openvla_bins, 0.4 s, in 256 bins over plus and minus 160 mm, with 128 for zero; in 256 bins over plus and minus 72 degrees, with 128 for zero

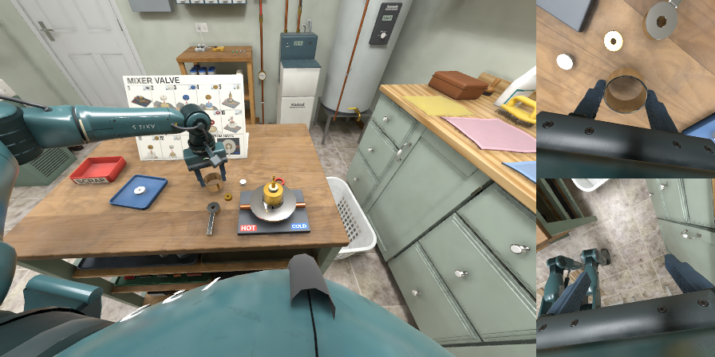R 480 61 239, 0 70 72, 99 12 -12, 110. L -180 3 591, 0 71 71, -92 27 -27, 58. Base. Head 10 46. Camera 470, 0 -70 -72

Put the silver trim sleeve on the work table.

128 128 128 128 128 128 255 127 136 137 128 128 128 112 128 128 128 128 128
